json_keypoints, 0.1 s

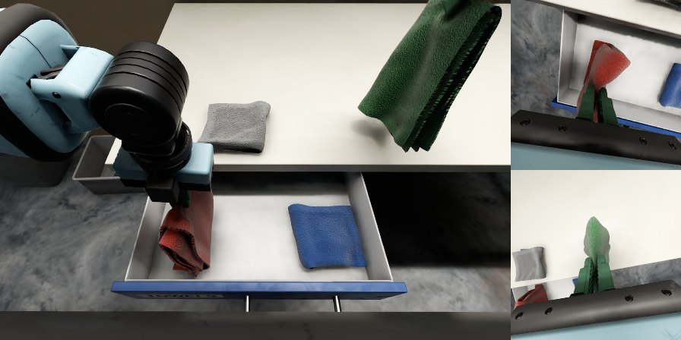R 580 -276 1063, 37 1 -93, 1 -100 0, 8. L 394 123 854, 0 10 -99, -1 -99 -10, 8. Base. Head 0 56. Camera 213 0 1205, 56 0 -83, 0 -100 0
{"right": {"points": [536.1, -276.8, 1175.0, 579.9, -262.1, 1063.4, 580.1, -290.2, 1063.3]}, "left": {"points": [393.3, 110.5, 973.2, 393.6, 109.2, 852.4, 393.8, 136.9, 855.3]}, "base": [0.0, 0.0, 0.000], "head": [0.001, 0.976]}

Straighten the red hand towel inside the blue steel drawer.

{"right": {"points": [536.0, -276.8, 1175.2, 579.9, -264.2, 1063.6, 580.1, -288.2, 1063.5]}, "left": {"points": [393.7, 122.6, 979.7, 393.4, 121.6, 859.1, 393.6, 145.8, 861.3]}, "base": [0.1, -0.2, 0.000], "head": [0.003, 0.977]}
